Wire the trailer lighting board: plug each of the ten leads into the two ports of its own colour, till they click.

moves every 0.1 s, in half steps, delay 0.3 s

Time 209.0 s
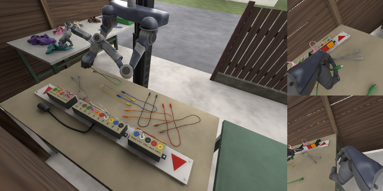C544 R341643537558557442429500430011t518528607i518566608m506544574r491540566l479539559e396652585 L404648467492599507563500577002t518466606i519443608m507455563r490458556l478458551e480635444

L534492423464536476500
L532492425462536480500
L534494425462536482500
L536494423462536484500e568474469
L537492421461536488500e579474472
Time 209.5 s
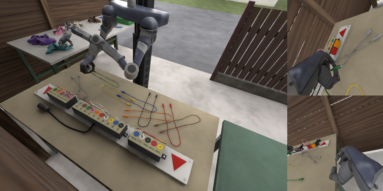C544 R341643537558557442429500430011t518528607i518566608m506544574r491540566l479539559e396652585 L413645444515596476586500552002t518466606i519443608m507455563r490457556l478458551e490626432

L539494420459536490500e591478480
L539494418458536493500e602482489
L540494412460534496500e611482496
L537494403462534498500t500494497
L531496401466532500500t500493497i501506497
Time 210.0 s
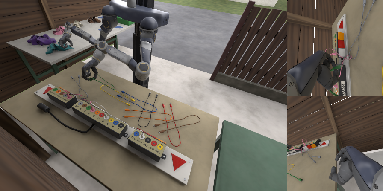C544 R341643537558557442429500430011t518528607i518566608m506544574r491540566l479539559e396652585 L422643421513577438598500520002t518466606i519443608m507455563r490457556l478458551e510619425

L521500400470526503500t500494497i501505497
L509508402477520504500t501493497i501506497
L498518409488512503500t501494497i501505497e514488502
L492528427494506501500t501493497i501506497e494498497
L489538457498502502500t500492496i501507496e486516500
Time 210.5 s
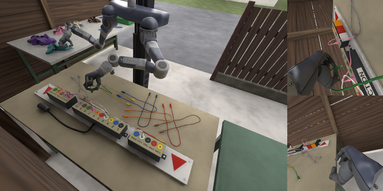C544 R341642537558557442429500430011t518528607i518566608m506544574r491540566l479539559e396652585 L429641394492551414600500490002t518466606i519443608m507455563r490457556l478458551e537615427

L492532481t501491495i502508495
L499514494t500494497i501506497
Lt501495498i501505498
hold
hold
